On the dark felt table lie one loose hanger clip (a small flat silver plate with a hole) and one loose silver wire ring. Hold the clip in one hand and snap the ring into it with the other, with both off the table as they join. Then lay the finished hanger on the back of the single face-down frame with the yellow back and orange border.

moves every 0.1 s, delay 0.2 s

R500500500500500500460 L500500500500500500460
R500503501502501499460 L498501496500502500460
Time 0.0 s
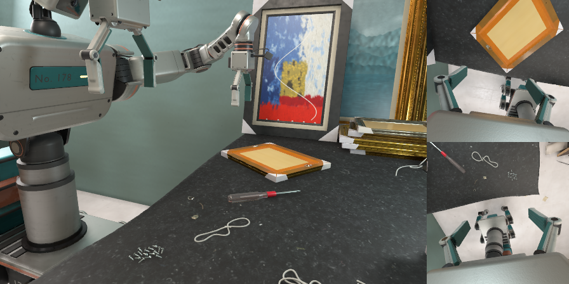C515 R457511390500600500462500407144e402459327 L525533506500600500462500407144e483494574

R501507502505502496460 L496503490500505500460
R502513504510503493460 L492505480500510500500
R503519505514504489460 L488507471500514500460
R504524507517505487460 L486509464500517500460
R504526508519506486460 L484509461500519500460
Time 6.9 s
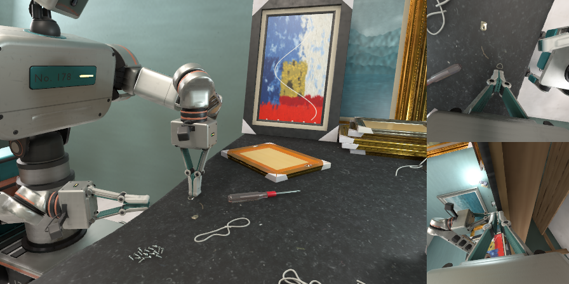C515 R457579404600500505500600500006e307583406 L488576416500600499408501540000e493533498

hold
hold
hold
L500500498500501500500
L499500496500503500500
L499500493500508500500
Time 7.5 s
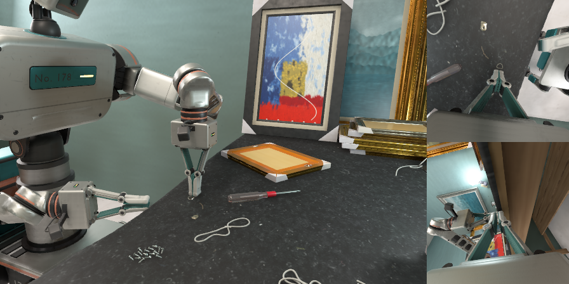C515 R457579404600500505500600500006e307583406 L488576416500600500408500540000e493533498

L499500492500514500500
L498500490500520500500
L497500488500526500500
L495500486500530500500
L495500486500531500500e494503485
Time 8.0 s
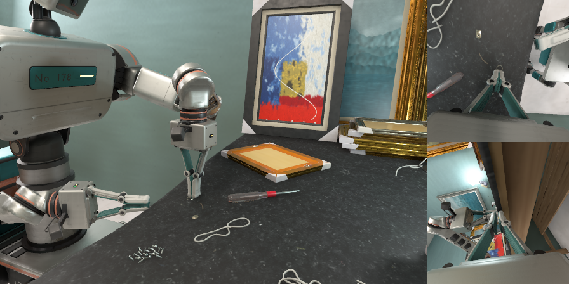C515 R457579404600500505500600500005e307583406 L487576413500600500416500554000e492534495

L493500487500532500500e495500486
L493500488500531500500e497496489
L491500488500531500500e496498489
L490500489499531500500e495501489
R500500500 L489500490499532500500e496500490
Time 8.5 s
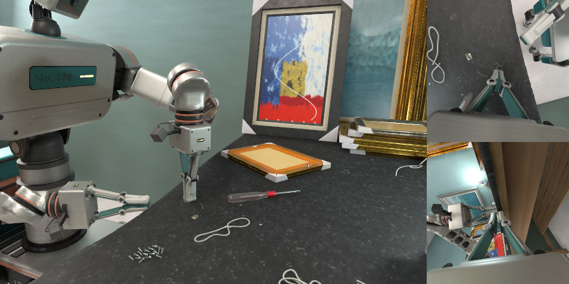C515 R457579404600500505500600500006e307583406 L484575408500600500451500587000e490534488

L488500491499531500500e496500491
L486500493500527499500
L484500495500522500500
L480501496500514500500
L478500498
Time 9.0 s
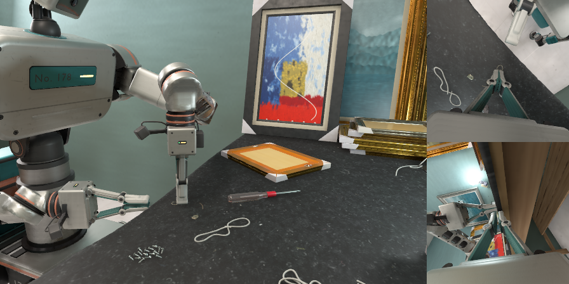C515 R457579404600500505500600500005e307583406 L480575404500600500486500599000e488534485

L478500498
L481500499
L486500499
L490500500500500500500
L494500500
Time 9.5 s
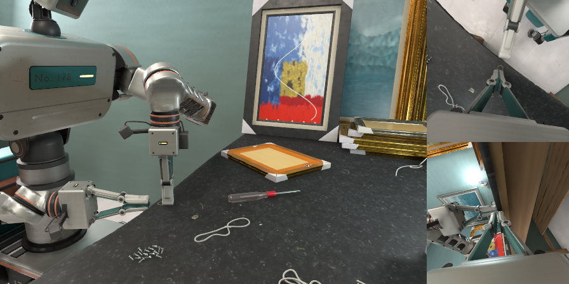C515 R457579404600500505500600500006e307583406 L472576403500600500495500600000e487534483

hold
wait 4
L499500500
L497500500
R500500501 L494500499
L492500499
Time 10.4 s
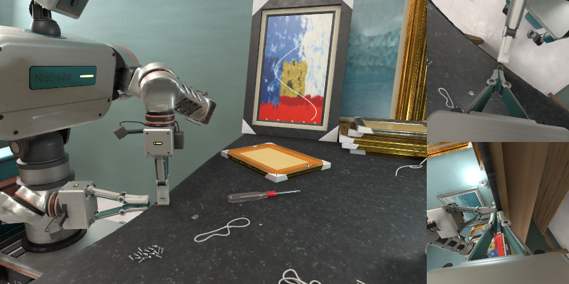C515 R457579404600500505500600500006e307583406 L470576404500600500495500600000e487534483

L491500499
R500500500 L491500500
L493500500
L495500500
hold
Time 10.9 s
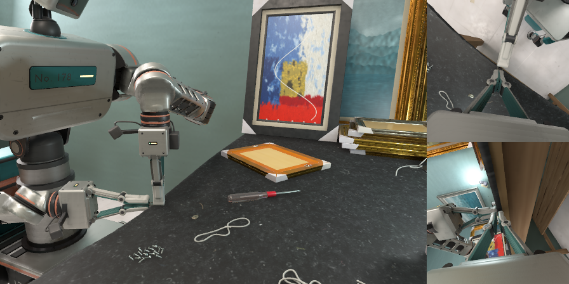C515 R457579404600500505500600500006e307583406 L467576403500600500495500600000e487533482

hold
hold
R500500500500500500495
hold
hold
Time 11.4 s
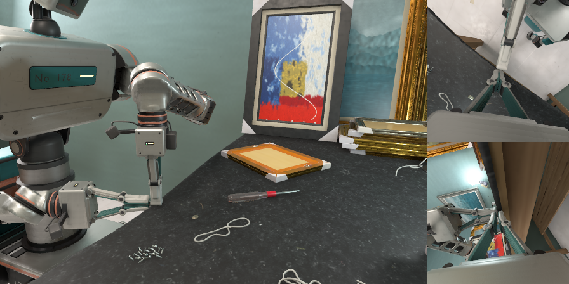C515 R457579404600500505500600500005e307583406 L466576403500600500495500600000e487533482

hold
hold
hold
R500496500 L505494497500495500500e500496497
R500491499500498500500 L511488493500489500500e501489495
R501483498500495500500 L519484486500479500500e501482491
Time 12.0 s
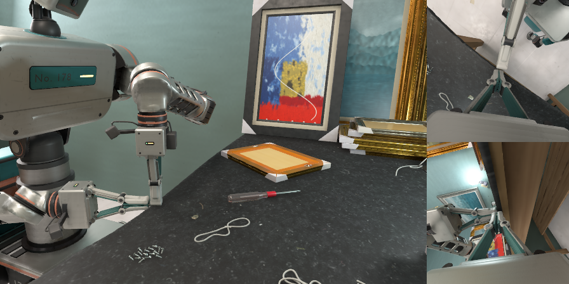C515 R457579404600500505500600500001e307583406 L466575403500600500494500600000e487533482

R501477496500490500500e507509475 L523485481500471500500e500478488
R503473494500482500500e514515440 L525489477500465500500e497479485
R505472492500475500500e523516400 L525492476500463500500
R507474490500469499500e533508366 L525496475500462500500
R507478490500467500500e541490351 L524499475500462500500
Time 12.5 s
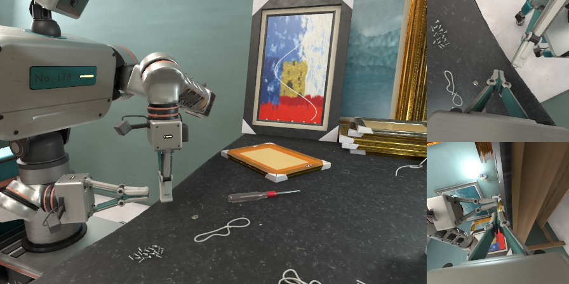C515 R458570402598500521500600500001e311587391 L474570396500600500457500590000e486525477

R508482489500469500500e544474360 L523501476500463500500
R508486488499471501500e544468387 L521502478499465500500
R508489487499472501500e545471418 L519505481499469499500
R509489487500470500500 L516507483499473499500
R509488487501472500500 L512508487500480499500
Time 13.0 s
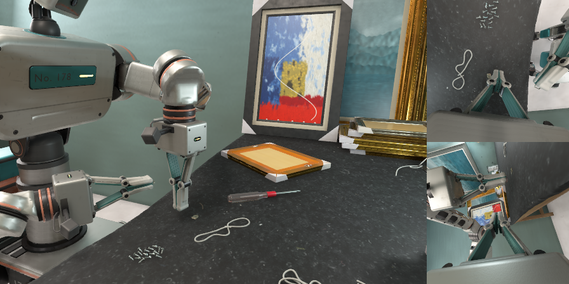C515 R461564398580501560500600499001e328580341 L483570387499600500419499558000e482520469

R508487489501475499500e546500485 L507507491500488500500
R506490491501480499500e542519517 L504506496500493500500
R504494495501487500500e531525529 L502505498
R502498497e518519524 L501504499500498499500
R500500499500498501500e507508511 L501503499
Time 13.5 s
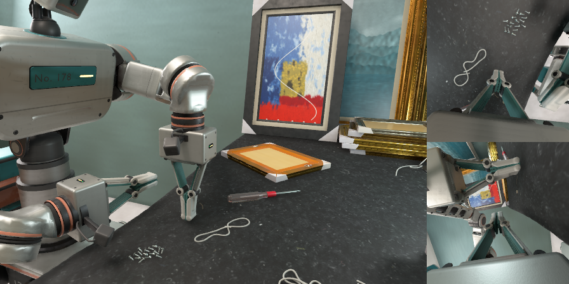C515 R464560394556499583501600500001e346582337 L487573383499600500409499542000e480520466

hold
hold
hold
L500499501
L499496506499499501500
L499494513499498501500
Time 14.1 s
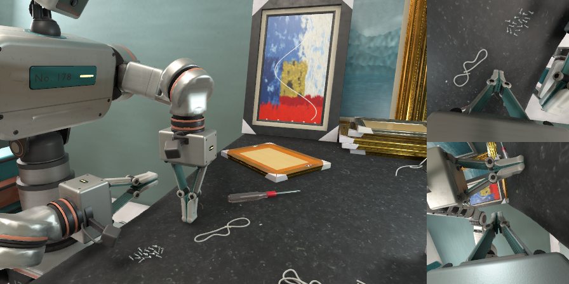C515 R464560394555500584500600500001e347584340 L487574383500600501409500541000e480520466

L498493525500497500500
L497495535500496500500
L496497542500496500500
L496500545500496501500
L497503540501496501500
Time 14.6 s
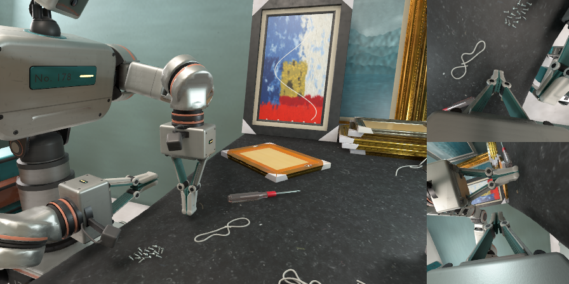C515 R464560394555500584500600500001e347584340 L486572391500600499407501538000e487520476

L497505532501496501500
L498506522
L499506514
L499504507
hold
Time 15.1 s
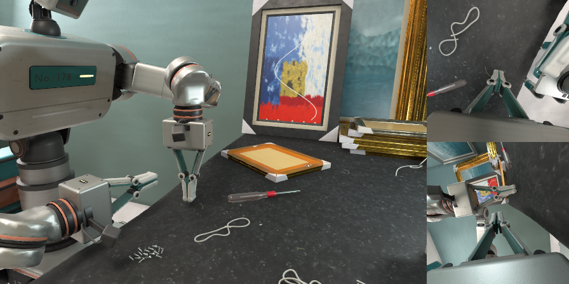C515 R464560394555500584500600500001e347584340 L485573404500600499406500533000e493521488

hold
hold
L500503501
L500506503
L501507505500498500500
L502505507500496500500
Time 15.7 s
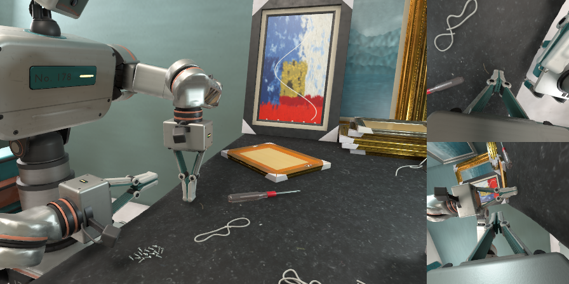C515 R464560394555500584500600500001e347584340 L485574406500600500406500533000e493522489

L504502508500490500500
L505500509500485500500
L506500511500478500500
L506500512500473500500e506494513
L506500514500470500500
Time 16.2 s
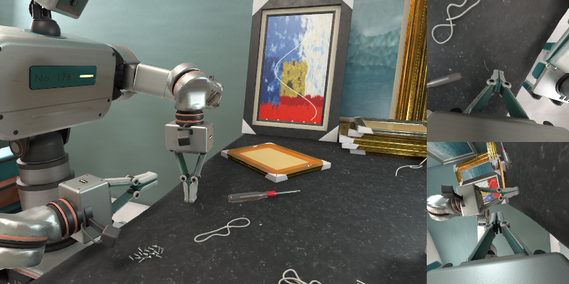C515 R464560394555500584500600500001e347584340 L486576409500600500402500522000e494521493

L505500515500470501500
R501500500 L504500515500470501500
L503500516500470501500
L501500515501469500500
L500500516501469500500
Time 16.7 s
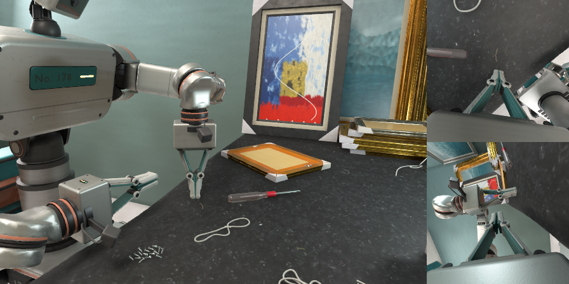C515 R464560394555500584500600500001e347584340 L488576414500600499401500485000e497518498

L498500515501469500500
L498500516500469501500e504491515
L496500515500469501500
L495500515500469501500
L493500514500470500500
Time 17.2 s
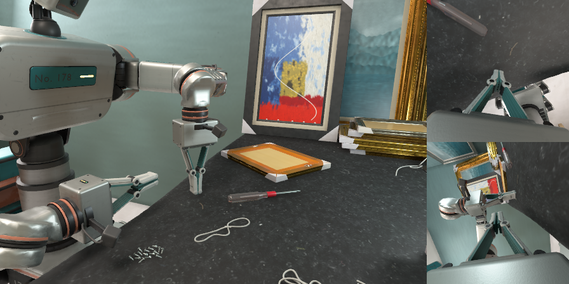C515 R464560394555500584500600500001e348584340 L488576421500600500419500441000e499513505

L492500514500470500500
L490500513500470500500
L490500512500472501500
L489500509501480501500
L488500507
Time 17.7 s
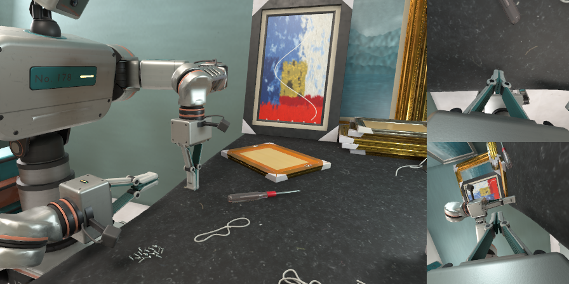C515 R464560394555500584500600500001e348584340 L485576426500600499451499413000e500507510

L490500504
L493500503500499500500
hold
L499500501
hold
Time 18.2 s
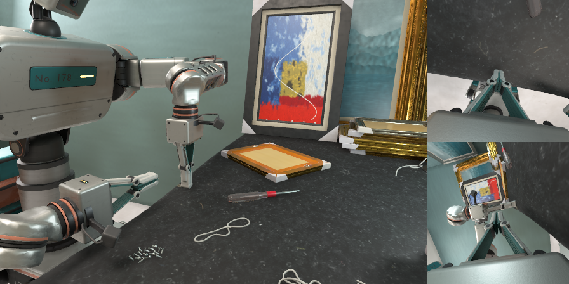C515 R464560394555500584500600500001e348584340 L481576429500600500463500407000e500505511

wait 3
L498500501500501500500
L495500501500502500500e500504500
L494500502
L494500502
L496500502
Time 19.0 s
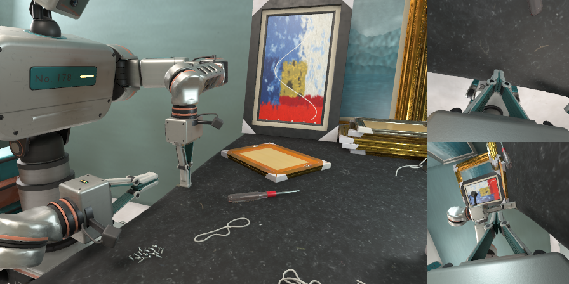C515 R464560394555500584500600500001e348584340 L480576429500600500462500407000e500506511

L498500501500500500518
L500498500
L501495500
L498494501
L494494503
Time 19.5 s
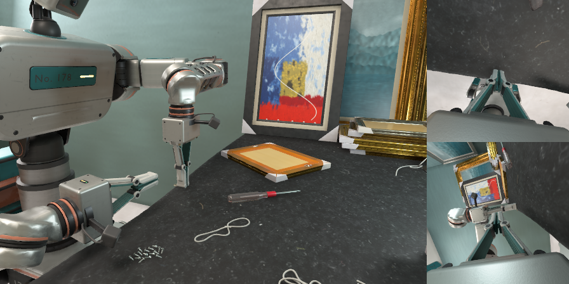C515 R464560394555500584500600500001e348584340 L479575429500600500462500408018e500505511

L487495504
L482498506
L480501507
L480504507
L486506505
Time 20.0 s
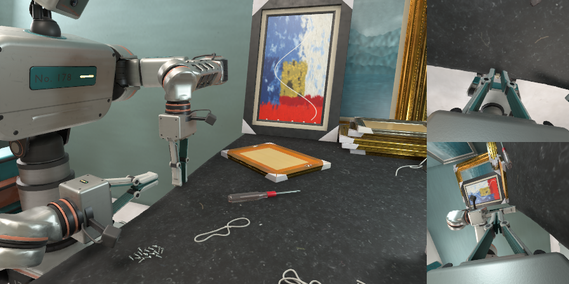C515 R464560394555500584500600500001e348584340 L475573431500600500462500408018e500503512

L492507503
L498506501
L501504500
hold
hold
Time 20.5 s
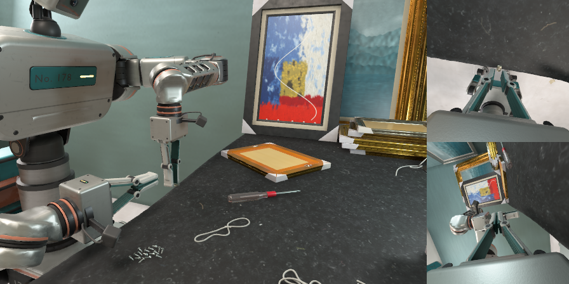C515 R464560394555500584500600500001e348584340 L470576432500600500462500408018e500504512

hold
L501500500500500500482
hold
hold
hold
hold
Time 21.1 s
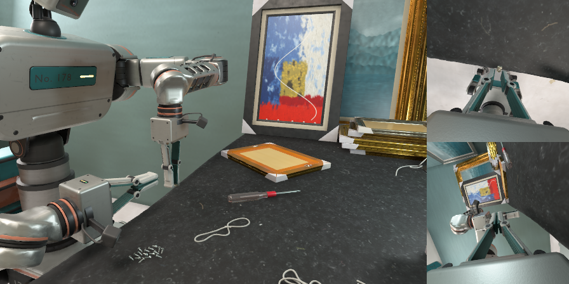C515 R464560394555500584500600500001e348584340 L471576433500600500462500408011e500504512

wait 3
L501496499
L501492498500501500500
L506485495500505500500
L510480492500512500500
L513480487500521500500e499499492
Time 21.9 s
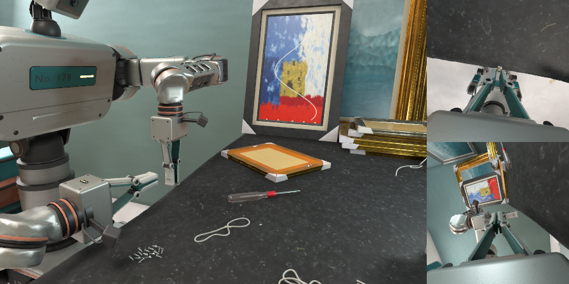C515 R464560394555500584500600500001e348584340 L471574432500600500460500408011e500503511

L513481484500529500500e498505489
L511485482500535500500
L508487482500537499500
L506490484500538499500
L504491484499538499500
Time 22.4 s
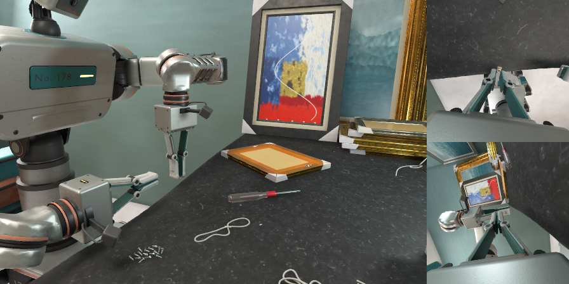C515 R464560394555500584500600500001e347584340 L476566426499600500429500430011e499504507

L503491485499539500500
L501492485500539500500e497514485
L500491486500539500500e497514484
L500492486500538500500
L499492486500538500500
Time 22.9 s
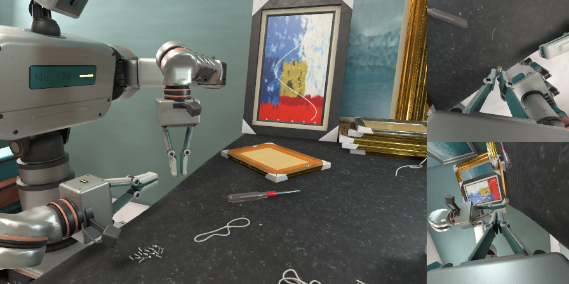C515 R464560394555500584500600500001e347584340 L477563420499600500403499477011e498508501

L499492486499538499500
L497492486499538499500
L497493486499537499500e494512483
L497493487500533500500e494511484
L497495489500527500500
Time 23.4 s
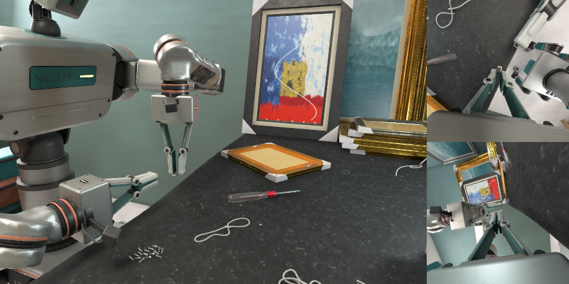C515 R464560394555500584500600500001e348584340 L476559414500600500404500530011e496512494

L498496492500519500500
L498497495500512500500
hold
L499500499
hold
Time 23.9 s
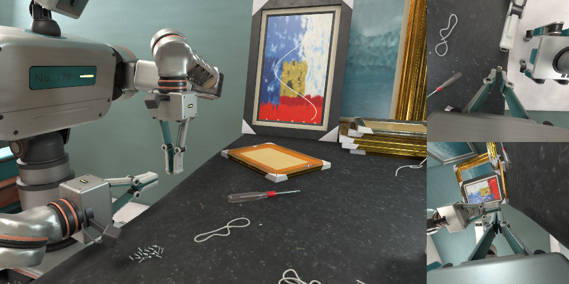C515 R464560394555500584500600500001e348584340 L476558411499600500416499554011e494514490

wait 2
L498499496500499500500
L496497492500498500500
L493496488
L491496485500498499500
L491498485
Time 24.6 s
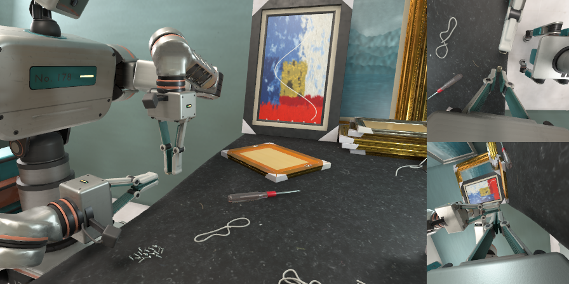C515 R464560394555500584500600500001e348584340 L474557409499600500416499553011e494513488

L492499487
L494500490499499500500
L497500494
hold
hold
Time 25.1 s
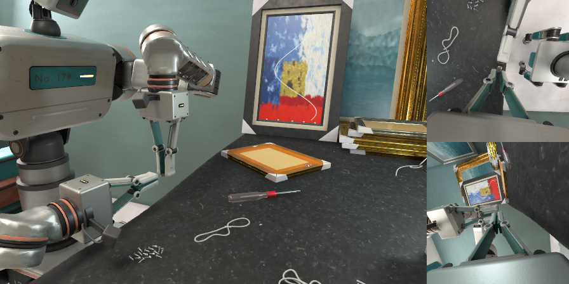C515 R464560394555500584500600500001e348584340 L472557404500600500415500552011e492512484

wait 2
L499500500
L499500499
L498500498
L498500497
L498500497
L498500497
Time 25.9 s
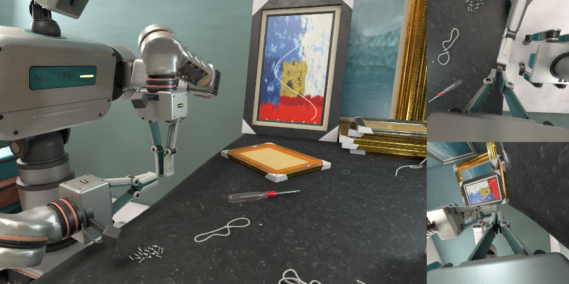C515 R464560394555500584500600500001e348584340 L471557404500600500415500552011e492512483

Le498503496
L498500498
L498500497
L498500497
L498500497
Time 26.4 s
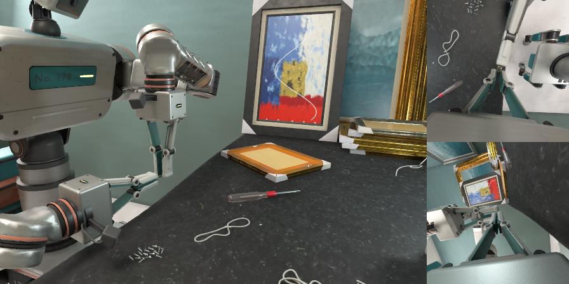C515 R464560394555500584500600500001e347584340 L471557403500600500415500552011e491512482

L498500497
L497500496
hold
R500500500 L500500500500500500500
hold
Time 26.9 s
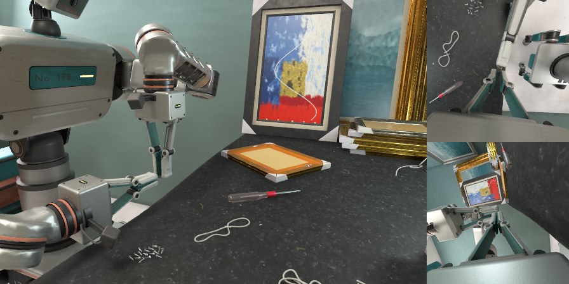C515 R464560393555500583500600500001e347584340 L470557402500600500415500552011e490512481

hold
hold
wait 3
L500500502500500501500
L502500504
L503500505
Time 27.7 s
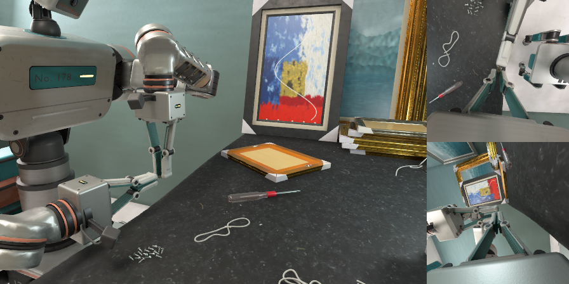C515 R464560393555500584500600500001e347584340 L470557402500600500415500552011e491512481

L504500506
R500500500 L500500499
hold
R499500498 L499500498
hold
